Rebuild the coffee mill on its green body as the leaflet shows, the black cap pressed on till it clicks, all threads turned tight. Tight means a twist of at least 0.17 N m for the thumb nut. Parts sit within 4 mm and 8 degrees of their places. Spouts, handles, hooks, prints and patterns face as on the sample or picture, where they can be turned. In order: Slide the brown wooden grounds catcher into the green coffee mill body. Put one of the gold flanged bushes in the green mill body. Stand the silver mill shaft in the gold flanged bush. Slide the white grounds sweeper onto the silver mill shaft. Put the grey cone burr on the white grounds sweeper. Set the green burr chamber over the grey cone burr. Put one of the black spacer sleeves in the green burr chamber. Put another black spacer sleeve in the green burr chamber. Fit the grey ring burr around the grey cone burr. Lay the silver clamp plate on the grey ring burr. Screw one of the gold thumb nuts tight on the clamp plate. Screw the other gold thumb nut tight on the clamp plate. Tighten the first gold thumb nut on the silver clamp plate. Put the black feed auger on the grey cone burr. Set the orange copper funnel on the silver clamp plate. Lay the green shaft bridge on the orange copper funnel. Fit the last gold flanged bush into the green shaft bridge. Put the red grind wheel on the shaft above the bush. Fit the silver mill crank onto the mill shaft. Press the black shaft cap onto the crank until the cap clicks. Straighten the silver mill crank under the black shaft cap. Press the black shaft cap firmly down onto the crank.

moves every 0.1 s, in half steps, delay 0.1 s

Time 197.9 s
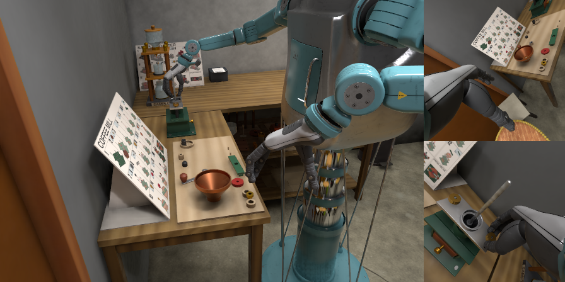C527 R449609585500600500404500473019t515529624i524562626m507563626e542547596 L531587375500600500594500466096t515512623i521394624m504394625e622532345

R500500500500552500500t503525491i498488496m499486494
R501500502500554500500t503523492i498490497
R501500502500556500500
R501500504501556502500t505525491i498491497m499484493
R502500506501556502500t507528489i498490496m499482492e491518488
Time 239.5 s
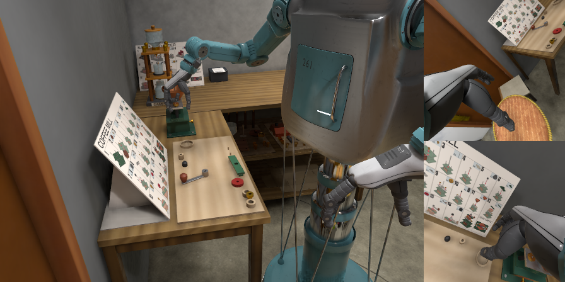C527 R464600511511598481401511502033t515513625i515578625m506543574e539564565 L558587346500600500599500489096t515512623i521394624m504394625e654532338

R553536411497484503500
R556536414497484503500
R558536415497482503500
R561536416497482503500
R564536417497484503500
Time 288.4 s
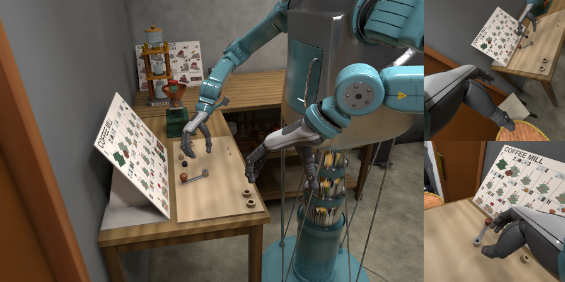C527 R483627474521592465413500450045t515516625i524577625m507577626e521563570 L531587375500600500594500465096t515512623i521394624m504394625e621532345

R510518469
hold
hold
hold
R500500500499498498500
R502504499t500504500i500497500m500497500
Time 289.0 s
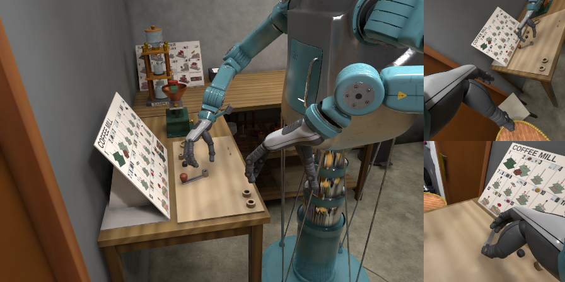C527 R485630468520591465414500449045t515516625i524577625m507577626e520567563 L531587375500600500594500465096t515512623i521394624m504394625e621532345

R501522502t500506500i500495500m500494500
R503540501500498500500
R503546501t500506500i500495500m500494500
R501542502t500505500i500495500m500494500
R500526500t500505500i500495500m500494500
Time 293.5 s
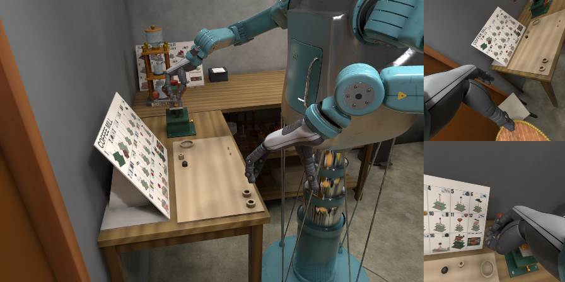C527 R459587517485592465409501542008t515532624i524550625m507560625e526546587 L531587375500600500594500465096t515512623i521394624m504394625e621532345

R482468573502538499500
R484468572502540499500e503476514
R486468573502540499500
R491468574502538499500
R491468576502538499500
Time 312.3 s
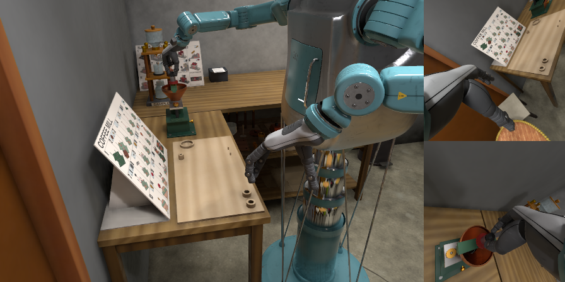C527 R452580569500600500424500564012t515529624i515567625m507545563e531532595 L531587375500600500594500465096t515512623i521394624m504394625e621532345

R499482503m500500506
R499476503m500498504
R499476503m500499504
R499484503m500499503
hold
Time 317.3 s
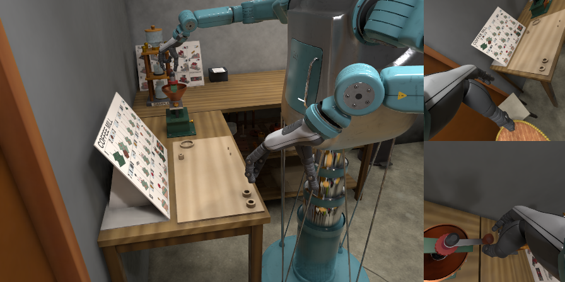C527 R446581590500600500408500539025t515519624i515575626m506544574e539527600 L531587375500600500594500465096t515512623i521394624m504394625e621532345

hold
hold
Rt500504500i500496500
Rt500506500i500494500
Rt500506500
Rt500505500i500494500
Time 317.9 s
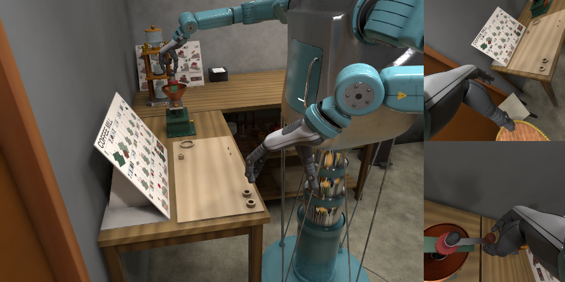C527 R446582590500600500408500539019t515523624i515571626m506544574e539528600 L531587375500600500594500465096t515512623i521394624m504394625e621532345

Rt500505500i500494500
Rt500504500i500494500
Rt500504500i500494500
Rt500502499i500497499
Rt501506498i501493498m500500498
Rt501507498m500500497
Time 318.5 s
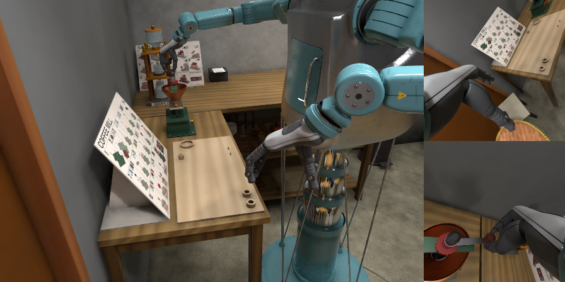C527 R446582590500600500408500539012t515527625i515564626m506544574e539528600 L531587375500600500594500465096t515512623i521394624m504394625e621532345

Rt501508498i501493498
Rm500500497
Rm500500497
Rm500500497
hold
Rt500507499m500500497
R503500501
R507500502
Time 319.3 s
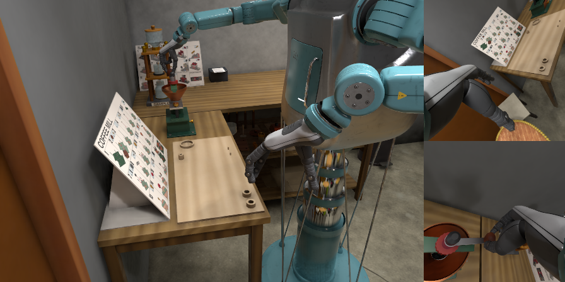C527 R446582590500600500408500539011t515528624i516564625m506544567e539528600 L531587375500600500594500465096t515512623i521394624m504394625e621532345

R509500501m500501498
R511500502
hold
hold
hold
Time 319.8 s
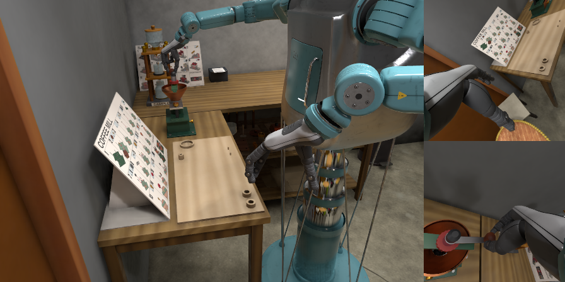C527 R448582590500600500408500539011t516528624i515564626m506545565e541527601 L531587375500600500594500465096t515512623i521394624m504394625e621532345

R502500499500504500500
R502500499500508500500
R502500499500510500500
R502500499500510500500
hold
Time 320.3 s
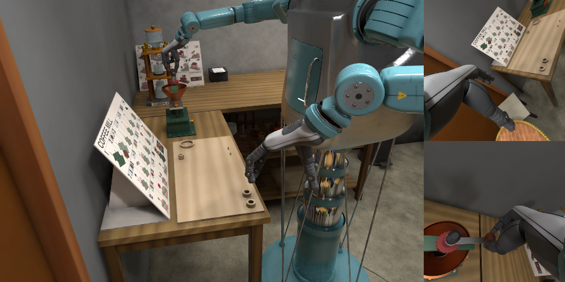C527 R448582590500600500410500544011t515528624i516564626m506545565e541527601 L531587375500600500594500465096t515512623i521394624m504394625e621532345

hold
hold
hold
R503502501
hold
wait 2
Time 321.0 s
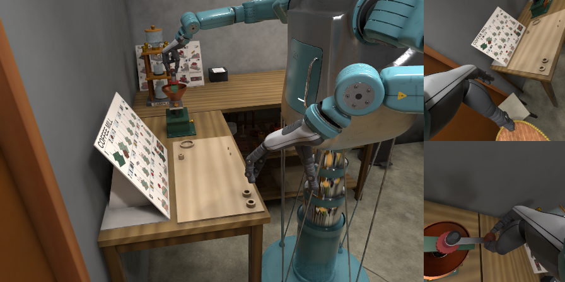C527 R449582590499600500411499545011t515528624i516564626m506545565e541527601 L531587375500600500594500465096t515512623i521394624m504394625e621532345

Rt500505499i500494499
R500500500t500502500i500498500
R500498500t500499500i500501500
Rt500499500
Rt500498500i500502500
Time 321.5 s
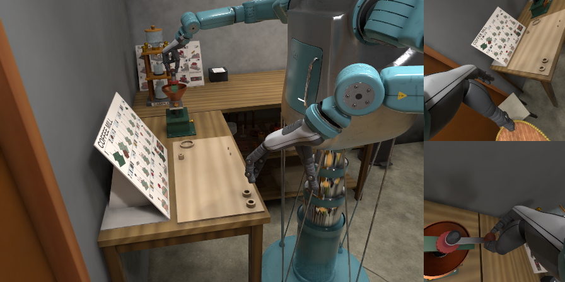C527 R449582590500600500411500545013t515527625i515565626m506545565e541527601 L531587375500600500594500465096t515512623i521394624m504394625e621532345

Rt500497500i500502500
Rt500495500i500506500m500500502
Rt500495500m500498504
Rm500499503
Rm500500506
Rm500500506
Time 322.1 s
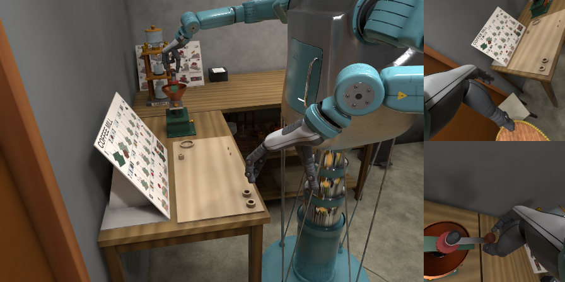C527 R449582590500600500411500545021t515522625i515572626m506544568e541527601 L531587375500600500594500465096t515512623i521394624m504394625e621532345

hold
Rm500500502
Rm500500501
R502496499
R502478499
R499462498
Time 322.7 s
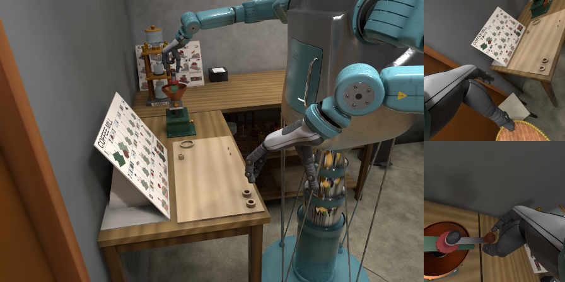C527 R449581590500600500411500545021t515521625i515572626m506543574e541527601 L531587375500600500594500465096t515512623i521394624m504394625e621532345

R500460487500492500500
R504468475500484500500
R508482459500476500500
R510494445500468500500
R510500439500464500500
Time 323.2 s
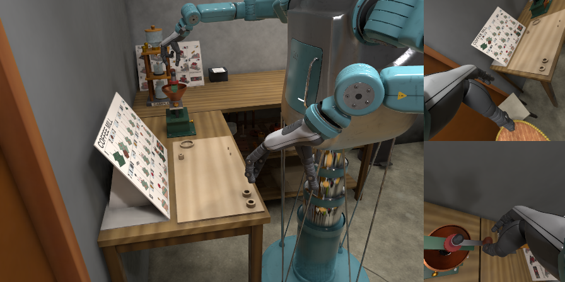C527 R450573585499600500407499536021t515521625i515572626m506543574e542525601 L531587375500600500594500465096t515512623i521394624m504394625e621532345

R508502440500464500500
R507506449500470500500
R507508461499476498500
R504506477
R502502493500496500500
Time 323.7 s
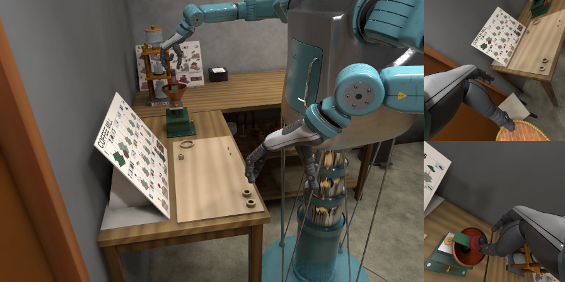C527 R452574571500600500400500508021t515521625i515572626m506543574e542525601 L531587375500600500594500465096t515512623i521394624m504394625e621532345

hold
hold
hold
R498512501
R499524503
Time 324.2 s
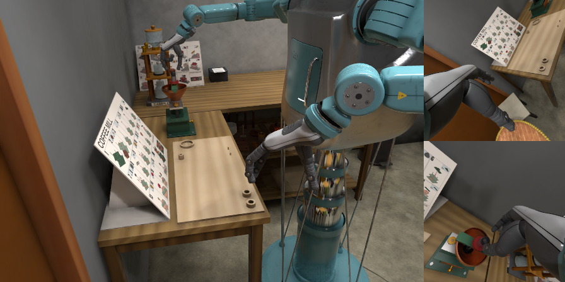C527 R452575570500600500400500506021t515521625i515572626m506543574e542525601 L531587375500600500594500465096t515512623i521394624m504394625e621532345

R499528503497500499500
R499522503
R500514500500500500500
hold
hold
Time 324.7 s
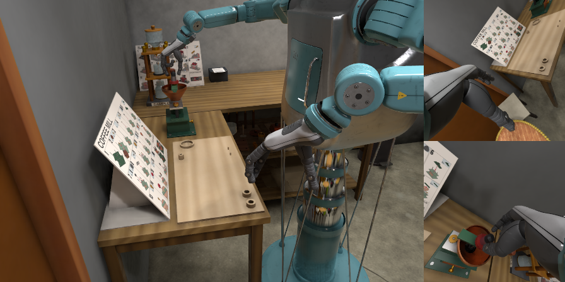C527 R452580570500600500400500506021t515521625i515572626m506543574e542527601 L531587375500600500594500465096t515512623i521394624m504394625e621532345

hold
Rt501504500i500496500
Rt501506500i500493500
hold
Rt500505500i500493500
Rt499505500i500493500
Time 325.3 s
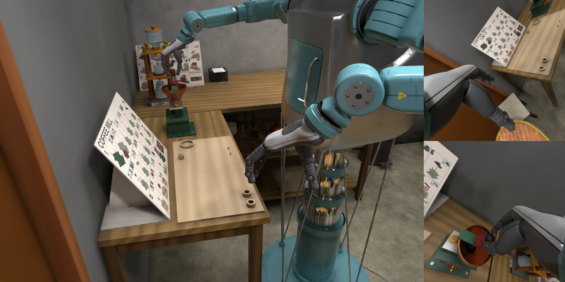C527 R452580570500600500400500506013t516527625i515566626m506543574e542527601 L531587375500600500594500465096t515512623i521394624m504394625e621532345

Rt499505500i500493500
Rt500500499i501493500
Rt500503499i500496499
Rt501507498i501493497m500500498
Rt501510498i501493497m500500497
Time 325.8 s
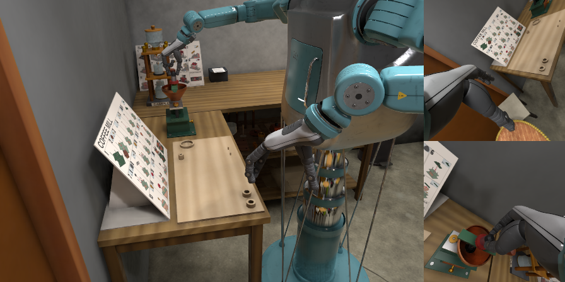C527 R452580570500600500400500506008t515528625i515560626m506543574e542527601 L531587375500600500594500465096t515512623i521394624m504394625e621532345

hold
Rm500500497
Ri501493498m500500497
Rm500500497
hold
Rm500500497
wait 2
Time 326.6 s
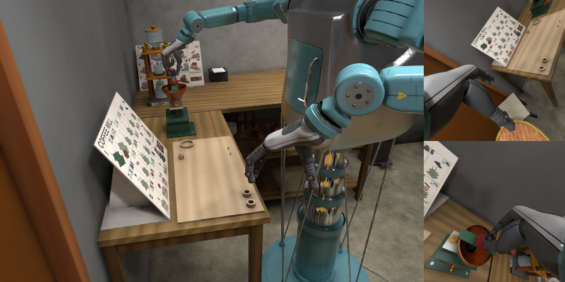C527 R452580570500600500400500506007t515530624i516560626m507544568e542527601 L531587375500600500594500465096t515512623i521394624m504394625e621532345

R499498498m500501498
hold
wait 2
R496498499
R492498496
hold
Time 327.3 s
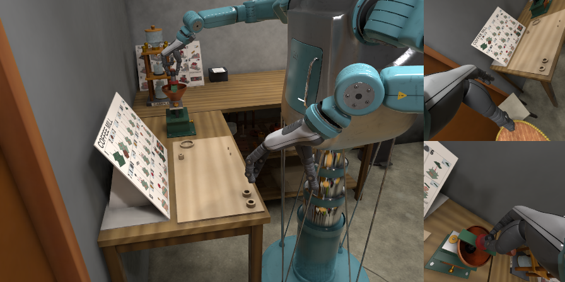C527 R451580570500600500400500506008t515530624i516560626m507545565e541527601 L531587375500600500594500465096t515512623i521394624m504394625e621532345

hold
hold
Rt500506499i501494499
Rt500502500i500498500
Rt500499500i500501500
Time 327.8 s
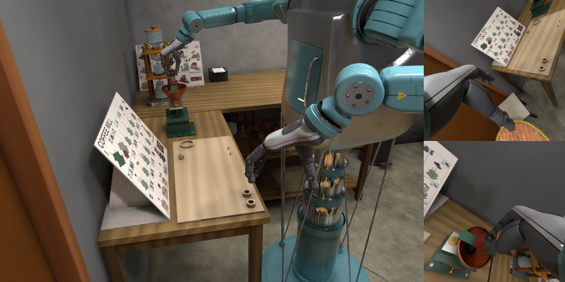C527 R451580570500600500400500506008t515530625i516560626m507545565e541527601 L531587375500600500594500465096t515512623i521394624m504394625e621532345

Rt500499500
Rt500498499i500502499
Rt500498500i499502500
Rt500495500i499507500m500500502
Rt500490500i499512500
Rt500486500i500516500m500498505
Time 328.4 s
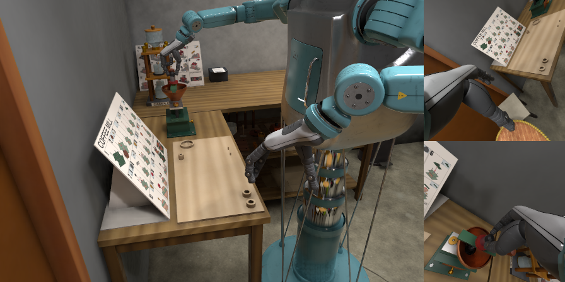C527 R451580570500600500400500506013t515526625i515564626m507545565e541527601 L531587375500600500594500465096t515512623i521394624m504394625e621532345

Rt500490500
Rt500495500m500500506
Rm500500505
hold
hold
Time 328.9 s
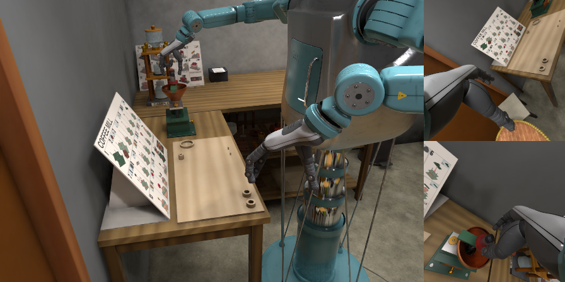C527 R451580570500600500400500506032t515514625i515579626m507544573e541527601 L531587375500600500594500465096t515512623i521394624m504394625e621532345

hold
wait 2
R500496500
R500490500
R500476500
R500464500
